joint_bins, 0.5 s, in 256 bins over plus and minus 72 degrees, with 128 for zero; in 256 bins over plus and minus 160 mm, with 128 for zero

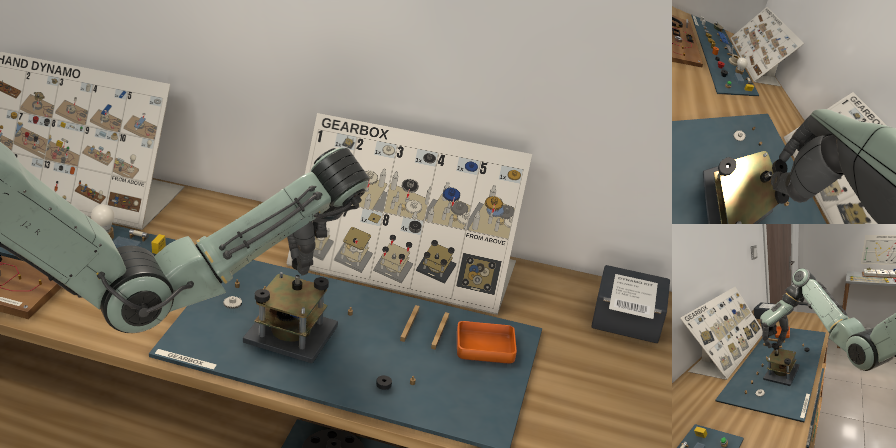R joints 49 32 84 39 -105 -66, 551 -349 1014, 2 1 -100, 85 52 2, 9, tips 19 37 148, 21 77 150, 8 54 76, -14 52 67. Torso joints 736. Camera -777 -712 1944, 83 19 -53, 25 -97 4

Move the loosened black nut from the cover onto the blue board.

135 122 135 116 146 154 0 128 128 128 128 128 128 128 128 128 128 128 128 128
